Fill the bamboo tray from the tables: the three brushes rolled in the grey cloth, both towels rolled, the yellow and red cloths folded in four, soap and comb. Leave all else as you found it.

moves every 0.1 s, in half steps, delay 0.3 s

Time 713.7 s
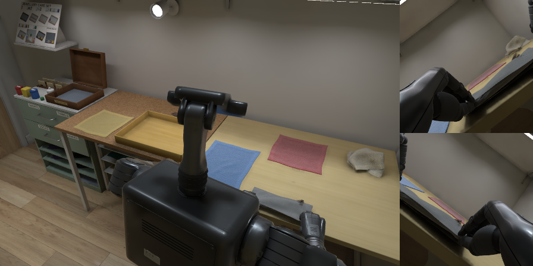C533 R593706421519566573515425564000t515541625i521551626m504547626r487547622l472549609e615655310 L553706443547566559457575450000t515457624i522449626m504452626r488453622l472451609e468684462

Le492510492
L498500501
hold
hold
R499494502t502516494i499490496m500496498r500502500l500502500 L498494501t501492498i499505498m500502499r500498500l500499501
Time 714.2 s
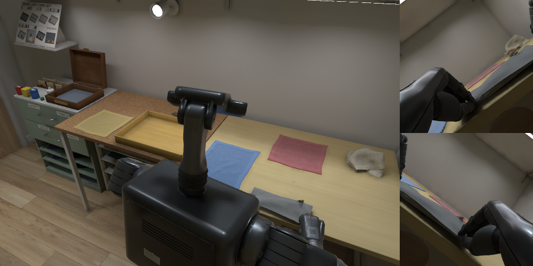C533 R593708421519566573515424564000t515541625i521551626m504547626r487547622l472549609e615656312 L552708443547566559457575450000t515457624i522449626m504452626r488453622l472451609e465687460

R499490502t501505497i500499499m500505499r500508500l499506500 L500490500t500501499i500498499m500494499r499492500l499493501e494510493
R497488503t500493500i500510500m500513501r499514500l499517501 L500486500t500510500i500488501m500488500r500487501l501489501e491514490
R496488499t500488500i499512499m500513500r500512500l500515500 L499488498t500514500i500487501m500485500r500485500l500482500e491516488
R491490490498500501500t500486500i499513499m500515500r501508499 L493490489500500500500t500514500i499490500m500486500l501488500e493514487
R489492480496500501500t500492500i500508500m500507499r501507500l501505499 L487494481499500502500t500507500m500493500r500494499l501494499e492518484
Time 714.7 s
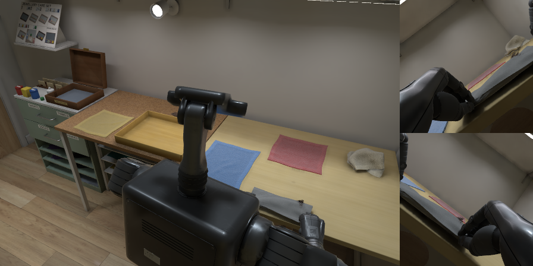C533 R593707421519566573514424564000t515541624i522552626m504549625r487551622l472552609e615656312 L553707443547566559457575450000t515457624i521447626m504450625r487449622l472448610e465688459

R483496475496500501500i500503500m500504500 L483496475496500501500l500499499e491522480
R483496475496500501500 L486496477496500501500e491522480
R490498484t500501500i500499500 L490496484496500501500l500499500
hold
hold
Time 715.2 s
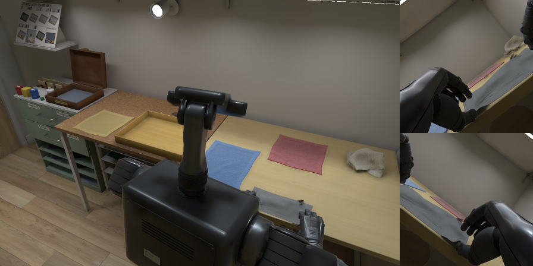C533 R591706417518567572515426566021t515529624i521565625m504565625r488565622l473567609e615653309 L550706438546568558457574448021t515471624i521436626m504435625r487436621l472434609e462693455

hold
hold
hold
R503478510487500505500t500496500i500504500m500503500r500503500l500503500 L504480507489500505500t500503500i500497500m500498500r500497500l500497500
R505458519476500510500t500491500i500509500m500509500r500509500l500509500 L508458516478500510500t500508500i500492500m500492500r500491500l500491500
R505442526471500514500t500486500i500514500m500514500r500514500l500513500 L511444520471500514500t500514500i500486500m500487500r500488500l500486500
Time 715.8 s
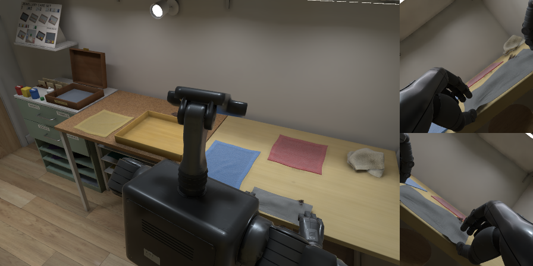C533 R590706416518568571515426566020t515529624i521564625m504565625r488565622l473567609e615653308 L550705438546568557456573448021t515471624i521436626m504435625r487436621l473433609e461694454

R502446524471500514500t500483500i500517500m500517500r500516500l500517500 L511448520471500514500t500517500i500483500m500483500r501487500l500485500
R505458528471500516500t500482500i500518500m500518500r500518500l500517499 L514460523471500514500t500518500i500482500m500482500r500484501l501486500e522480515
R507472533471500516500t500485500i500514500m500514500r500514500l500513498 L518472528470500512500t500515500i500486500m500485500r500484500l500489499e517478516
R506484538471498516500 L519482532470500512500
R506484538471498516500 L519484532470500512500l500496498
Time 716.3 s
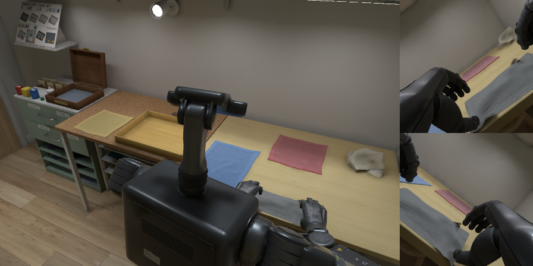C533 R592697421511582556522443579052t515514624i521581625m504581625r488581622l472584609e616647308 L552696441538582542450557435051t515486624i521420626m504420625r488422622l472417609e464691456

R505484536469500516500 L519484532470500512500
R507484535469500516500l500499501 L520484530470502512500r500499500
R505486536471500516500 L520484530470502512500
R506486538471500516500l500500501 L520484530470500512500e523478510
R505486536471500516500l500501500 L520484530470500512500e522468519
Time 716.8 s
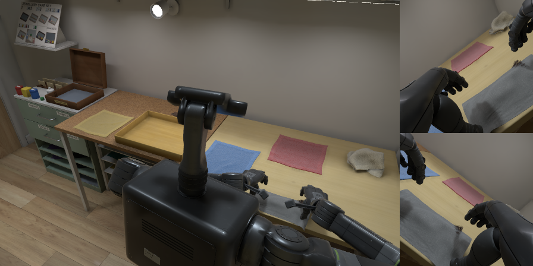C533 R593693429498594534527467590075t515502624i521592625m504592625r488592622l472593607e620644318 L557693447528594519445532423075t515498624i521409626m504408625r487408622l474411609e468687459

R505484534473500515500 L518484528472500511500e519460526
R502488522482500511500e504482540 L511488518481500507500e511470520
L502494508
hold
hold
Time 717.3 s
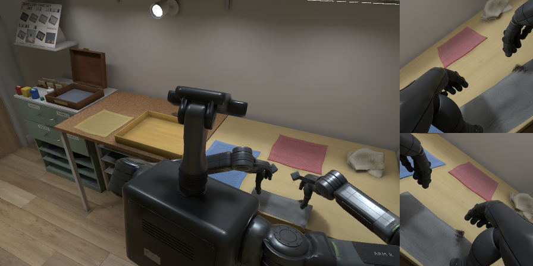C533 R595690437484598511530494595075t515502624i521592625m504592625r488592622l472593608e623639335 L562689454517598494442505419075t515498624i521409626m504408625r487408622l474410609e474679463

L498498499
hold
R498500501t500498500i500502500m500502500r500502500l500502499 L498500501t500503500i500496500m500497500r500497500l499493498
R495512503498502501500t500493500i500508500m500508500r500508500l500506497 L499512502498500501500t500507500i500492500m500493500r500492500
R493524506497504503500m500507500 L499524504496500501500t500507500m500493500r500493500l499492497
R491532506495506503500 L502532506494500500500l499495498
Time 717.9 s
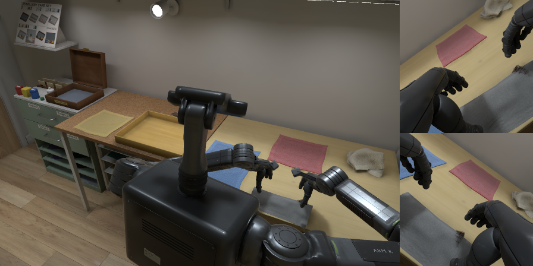C533 R595690437484598510530495595075t515502624i521592625m504592625r488592622l472594608e623639335 L562689454517598494442505419075t515498624i521409626m504408625r487408622l474410609e474679464

R494532508497508503500l500501500 L502534506494500500500
R491534506497508503500 L502534508494500500500
R491534506497506503500 L500534506
R495528503 L499528504498500501500
R496524501 L498524501
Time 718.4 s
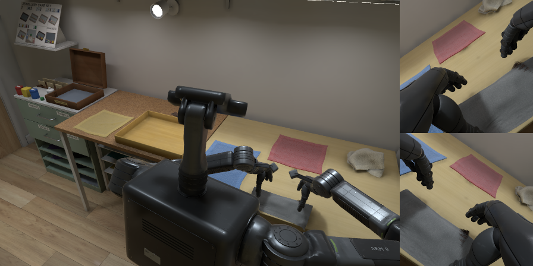C533 R594696439482598508533498594089t515495624i521600625m504599625r488600622l472600605e623641338 L563695455517598490442502419090t515506624i521401626m504401625r487400622l472401605e472681462

R498520499 L498522501
R498522499l500501500 L498522499
R498522501 L498522501
R498522501 L498522499
R498522501 L498522501
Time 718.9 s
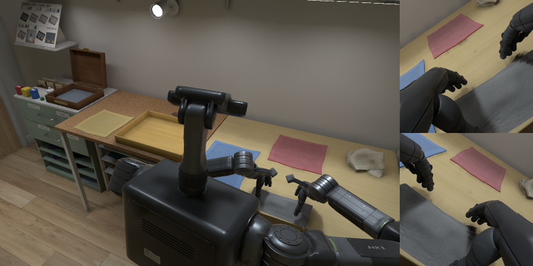C533 R593704440481598507536500593090t515495624i521600625m504599625r488600622l472599605e623645340 L563703456516598488442500419090t515506624i521401626m504401625r487400622l472401605e469685461

R498520499 L498520499
R498512499 L498514499
L498504499
hold
hold
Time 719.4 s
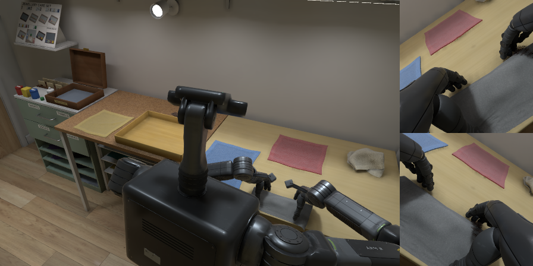C533 R593710440481598507536500593090t515495624i521600625m504599625r488600622l473598606e622648341 L563709456516598488442500419090t515506624i521401626m504401625r487400622l472401605e467687459

hold
R499494502491500504500t500504500i500497500m500497500r500498500l500497501 L501492502491500504500t500497500i500502500m500503500r500503500l500502501
R499488504484500508500t500506500i500491500m500492500r500493500l500495502e503480526 L501488504484500508500t500491500i500507500m500508500r500508500l501507503e515484511
R500488508484500508500t500506500i500489500m500489500r500489500l499495502 L504486507483500506500t500489500i500510500m500511500r500510500l501508503
R503490510t500506500i500495500m500495500r500496500l499497501 L504490509t500496501i500501500m500501500r500504500l500504502
R502496506502500499500t500503500r500496500 L502498506502500499500t500499500i500499500m500501500r500501500
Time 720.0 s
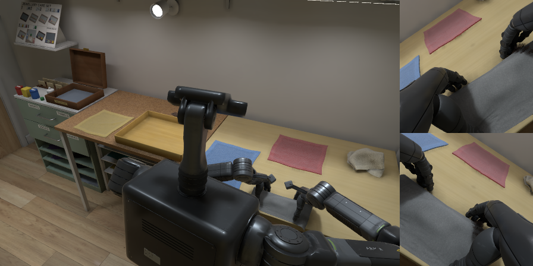C533 R593709440480598506536502593089t515495624i521599625m504599625r488600622l473597606e622647341 L563709456515598487442498419089t515505624i521401626m504401625r487401622l472401605e468687459

R498502501509500496500t500507500i500498500m500499500r500494500l499498500 L500504500509500496500t500498500i500503500m500502500r500502500l500501501
R497506497513500493500t500503500i500498500m500497500r500499500l499503499 L498508499513500493500t500499499i500502499
R496506499513500493500t500504500m500498500r500495500l499500499 L498508499513500493500t500498500i500502500
R496502501509500496500t500499500m500498500r500501500l499504499 L498504499509500496500i500498500r500502500l500501500
Rl499505499 Lt500494500i500502500m500502500r500505500l500503500
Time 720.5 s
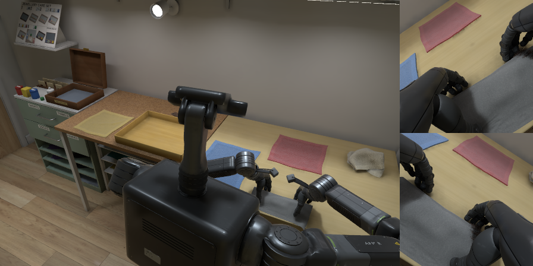C533 R594709441478598502536506593070t515505624i521589625m504591625r488588622l473586610e622646343 L565709457514598483442494419072t515496625i521409626m504410625r487410622l472408608e469686460

Li500503500r500504500
Rl500503499 Ll499500499
Lt500503500m500499500r500497500l499494498
Lm500499500r500496500l499495499
Rt500504500i500497500m500497500r500498500l500499500 Lt500498500i500501500m500503500r500503500
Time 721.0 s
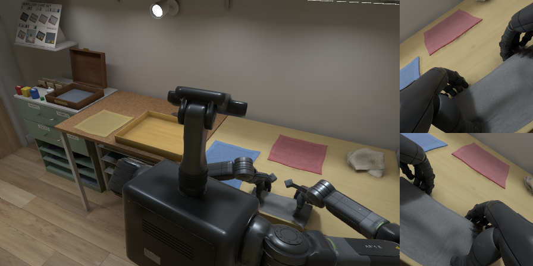C533 R594710441480598507536500593068t515505624i521588625m504588625r488588622l472589609e622647342 L565710457517598488442500419064t515491625i521411626m504412625r487415622l474417611e468686460

Rt500509500i500492500m500492500r500492500l500493500 L498498499t500490500i500507500m500509500r500511500l499503499
R497498497t500513500i500488500m500488500r500489500l500490500 Lt500489500i500511500m500512500r500512500l500508499
Rt500512500i500488500m500488500r500488500 L495498497t500489500i500511500m500512500r500512500l500509499
R497498497t500511500i500488500m500488500r500488500l499492499 L495498497t500490500i500511500m500512500r500512500l500509499
R497498497t499510500i500501500m500495500r500488500l499489500 L495498497t500490500i500513500m500512500r500505500l500511500
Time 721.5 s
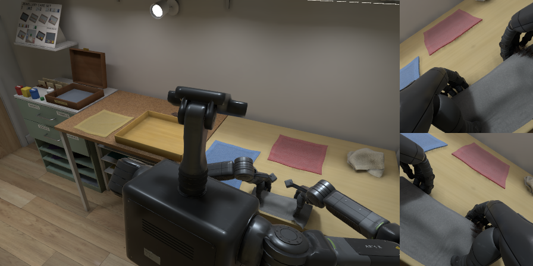C533 R594710441480598507536500593063t515508624i521585625m504586625r488586622l473587610e622647342 L565709457517598488442500419061t515490625i521413626m504415625r487417622l473414610e468686460

Rt499510500m500504500r500494500l500490500 L497498497t500491500i500506500m500505500r500506500l500505500
R497498497t499499500i500498500m500499500r500496500l500494500 L497498497t500496500i500507500m500505500l500505500
Rt500501499i500491499m500497499 L495498497t500499499i500503499m500501499r500505500l500504500
R497498497r500498499l500499500 L495500497t500494498i500506499m500504499r500507500l500508500
Rm500496500r500498500l500499500 L495500497t500493498i500506498l500507500
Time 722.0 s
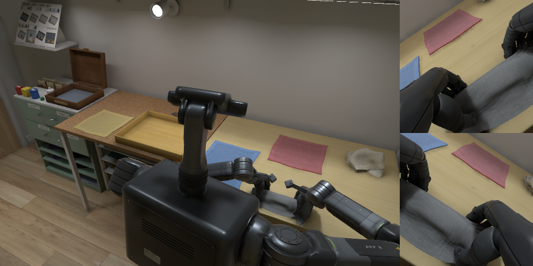C533 R593710440480598507536500593039t515523625i521579626m504575625r488568622l472569609e622647341 L564709457517598488442500419029t515475625i521431626m504432626r487432622l473429609e468687460

R497498497i500497500 L497500495i500505499
Rl500499500
R497498497t500502500m500499500r500498500l500498500 L495500495
R497498497t500503500i500497500m500499500
Rm500498500l500498500
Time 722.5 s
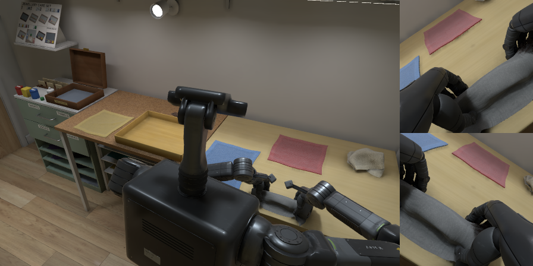C533 R593710440480598507536500593032t515522624i521570625m504570625r488566622l472568609e622647341 L564709456517598488442500418025t515474624i521434625m504434625r487439622l472438609e468687460

Rr500498500 L498500499
Rt500503500i500497500m500498500l500498500
Rr500498500
Ri500496499
Rt500504500m500498500r500498500l500498500
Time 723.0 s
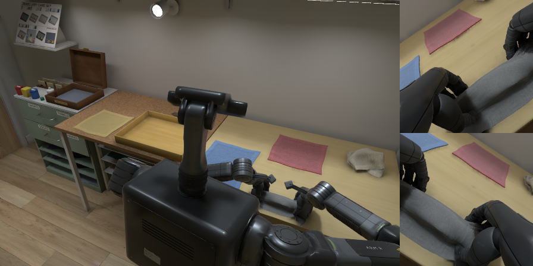C533 R593710440480598507536500593030t516523624i521568625m504568625r488564622l473566609e622647341 L563709456517598488442500418025t516474624i521434625m504434625r487440622l473438609e467687460

Ri500495499
hold
Rm500499500r500498500l500499500
Rt499504499i500495499m500499500l500499500
hold
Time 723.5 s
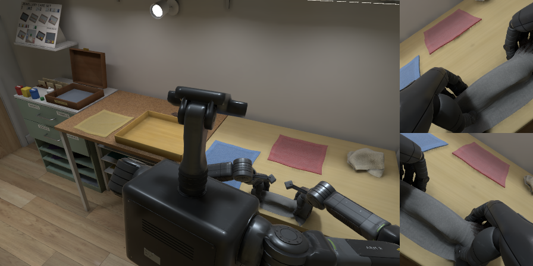C533 R593710440480598507536500593027t516525624i521567625m504565625r488561622l473563609e622647341 L563709456517598488442500418025t516474624i521434625m504434625r487440622l473438609e467687460

Rt499505499m500499500l500499500
hold
hold
hold
hold
hold
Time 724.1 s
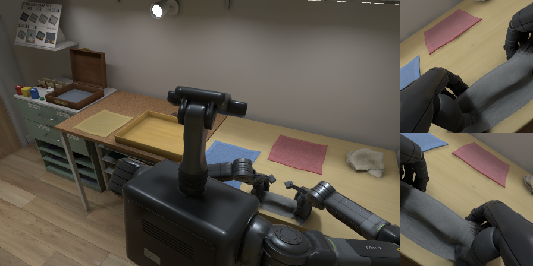C533 R593710440480598507536500593025t516525624i522566625m504564625r488559622l473561609e622647341 L563709456517598488442500418025t516474624i521434625m504434625r487440622l473438609e467687460

hold
hold
hold
hold
hold
hold
hold
Rt500505499
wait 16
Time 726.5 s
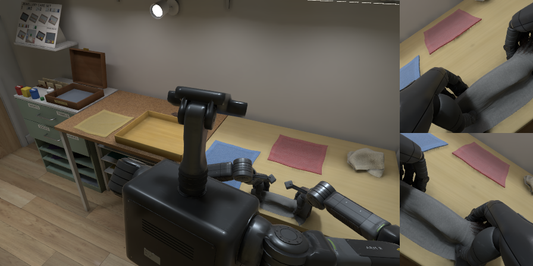C533 R593710440480598507536500593024t516525624i522566625m504564625r488559622l473561609e622647341 L563709456517598488442500418025t515474624i521434625m504434625r487440622l473438609e467687460

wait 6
R498490499 L498494499
R498484499 L498488499
R498480501 L498482501
R498480501m500499500 L498480501
R498480501i499496500 L498480501r500501500
R498480501t500505500r500499500 L500480500m500501500l500501500
R498480501t500505499i499496499l500499500 L500480500
R498480501i500495499m500499500r500498500 L498480501
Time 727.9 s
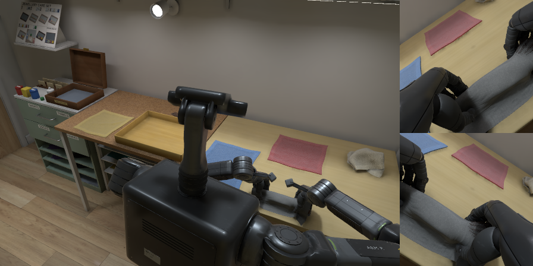C533 R593707440481598507536500593023t515526624i522565625m504564625r488559622l473561609e622646341 L563707456516598488442500419018t515469623i521437625m504435625r487440622l473438609e468686460

R498480501t501506499i500494499m500498500l500498500 L498482501
R498480501 L498482501
R498480501 L498480501
R498482501t501506499i500496499r500499500l500499500 L498480501r500501500
R498486499i500497499m500499499r500498500l500498500
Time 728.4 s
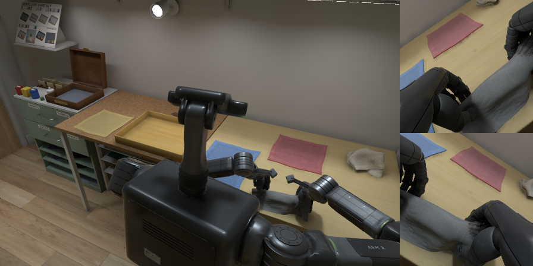C533 R593702440480598507536500593019t515528624i521563625m504562625r488558622l473560609e623644340 L564702456516598488442500419016t515468623i521438625m504436625r487441622l472439609e470684461

hold
Rm500499500 Lt500502502i500499501m500501501r500497500l500497500
R498498501 Lt500502501i500498501m500499501r500499500l500499500
Lt500497500i500501500m500501500r500497500l500498500
Ri500498500 Lt500499500i500501500l500499500
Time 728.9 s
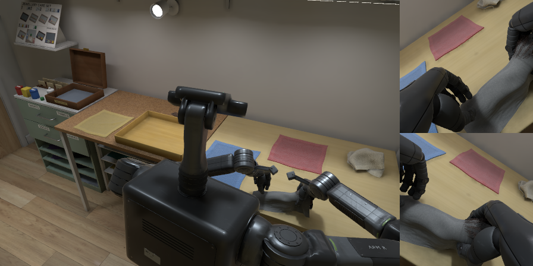C533 R593700440480598507536500593014t515531624i521560625m504560624r488556622l473558609e623643340 L564700456517598488442500419016t515468623i521438624m504436625r487441622l472439609e471684461

Rm500499500 Lt500495499i500503499m500502499
Lt500500501i500501500m500502500
Rt500504500i500497500r500499500 Lt500498500m500501500
Rl500499500 Lt500497499i500501500
R498498499502500499500t501507499i500496499m500499500r500498500 L502498499499500498500t500508500i500493500m500493500r500493500l500493500
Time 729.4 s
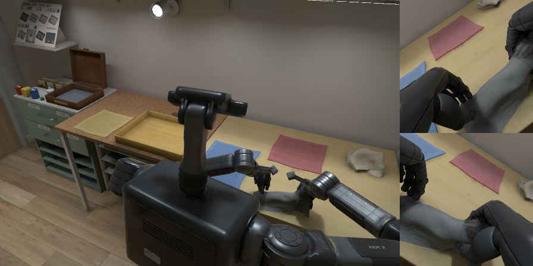C533 R593700440480598507536500593014t515531624i521560625m504559625r488556622l473557609e623643340 L564700456516598488442500419013t515466624i521439625m504438625r487438622l472436609e471684461

R498500499504500501500t501506499m500498500r500497499l500498500 L508500498497502497500t500514500i500487500m500488500r500489500l500488500
R499502496507500502500t500504499 L512502497497502495500t500520501i500482500m500483500r500484500l500487500
R499502496509500502500t500503499i500498500 L513502495497502495500t500519500i500483500m500483500r500487500l500483500
R499502496508500500500t500502499l500499500 L515502496497502495500r500487500e504498499
R498502499508500500500t500502500r500498500 L515502496497502495500
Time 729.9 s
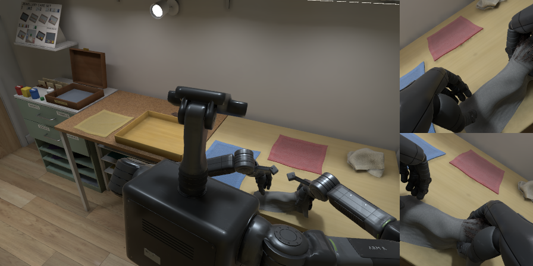C533 R593700440480597510536498593010t515532624i521558625m504558625r488554622l473556609e623644339 L565700456518597486441499419036t515478624i521427625m504427625r487428622l472426609e471684461

R498502499506500500500t500502500i500499500 L512506497497500495500
R498506499506500500500 L505514497
R498508499506500500500r500498500l500499500 L502516499499500498500
R498508499 L499518498
R498508499504500499500 L498518499
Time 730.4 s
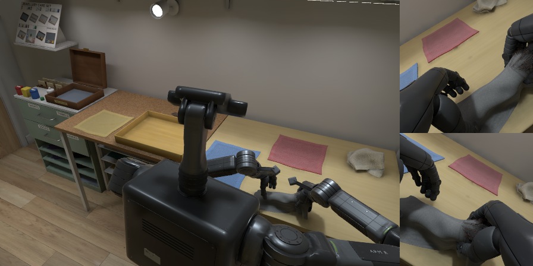C533 R593701440479597515536493593011t515531625i521558625m504557625r487553622l473555609e623645336 L569702455521596483441499420060t515491624i521416625m504416625r487415622l472414609e472684460

R498510499506500498500 L498518499
R498510499506500498500 L498518501
R498508499506500498500 L498518501
R498506499i500499500 L498514501
L498506499
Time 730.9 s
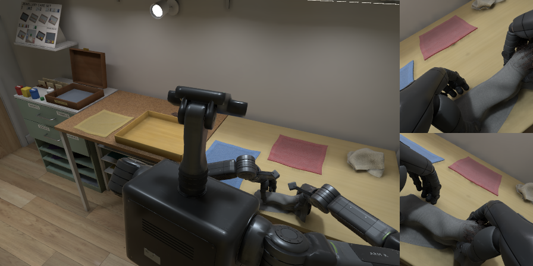C533 R593704440480596520536488593010t515532625i521557625m504557625r487552622l473554609e622647334 L569707454522596483440500420060t515491624i521416625m504416625r487415622l472414609e470687459

hold
Ri500498500l500499500
Rm500499500
hold
Rr500499499
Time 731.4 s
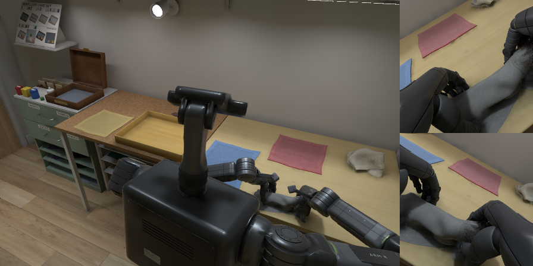C533 R593705439480596521536487592010t515532625i521557626m504557625r487552622l473554609e622648334 L569709454522596484441500420060t515491624i521416625m504416625r487415622l472414609e470688458

Lr500501499
Lt500493500i500506500m500505500r500505500l500505500
Rr500499500 Lt500487500i500512500m500511500r500511500l500511500
Lt500487500i500513500m500512500r500512500l500512500
Lt500489500i500512500m500512500r500512500l500511500
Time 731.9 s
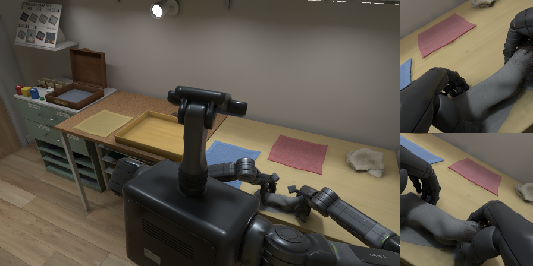C533 R593706439480596521536487592010t515532625i521557626m504556625r487552621l473553609e622648334 L569709454522596483440500420058t515490624i521417625m504417625r487416621l472415609e470688458

Lt500491500i500511500m500512500r500512500l500512500
Lt500491500i500510500m500512500r500512500l500511500
Lt500491500i500504500m500505500r500505500l500505500
Lt500497500i500504500m500504500r500504500l501503500
Lt500496500
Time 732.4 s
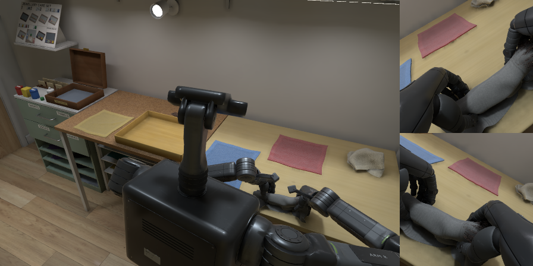C533 R593706439480596521536487592010t515532625i521557626m504556625r487551622l473553609e622648334 L569709454522596483440500420027t515475624i521434625m504433625r487433622l472432609e470688458

Lt500499500i500501500m500501500r500504500l500503500
Lt501493498i500502499m500502499r500505500l500505500
Lt501489498i500505499m500504499r500505500l500506500
Lr500504500
Lt501491498m500503499
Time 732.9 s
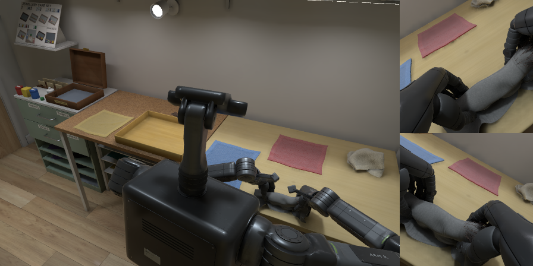C533 R593706439480596521536487592010t515532625i521557626m504556625r487551622l473553609e622648334 L569709454522596483440500420018t515471625i521438625m504438626r487440622l472437609e470688458

Lt501490498i500505499m500504499r500503499l500502500
L498498499t501491498
Lt501493498i500504499
Lr501503500l500501500
L498498499t500494498i500503499
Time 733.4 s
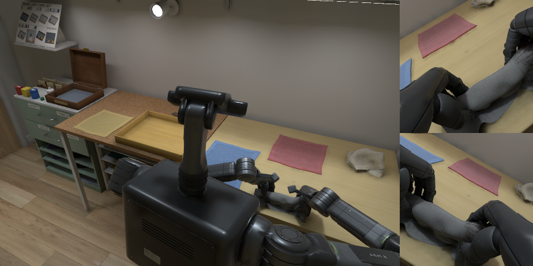C533 R593706439480596521536487592010t515532625i521557626m504556625r487551622l473553609e622648334 L569709454522596483440500420015t515469625i521440626m504440626r487443622l472444610e470688458

Lt500494499
Lt500495499i500502500
L498498499m500502500
hold
hold
L498498499r500503499l500501500
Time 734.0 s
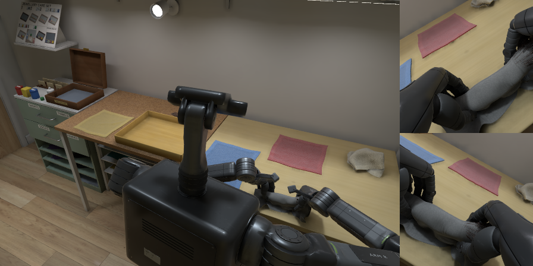C533 R593706439480596521536487592010t515532625i521557626m504556625r487551622l473553609e622648334 L569709454522596483440500420015t515471625i521441626m504441626r488445623l472445610e470688458

hold
hold
L498498499
hold
hold
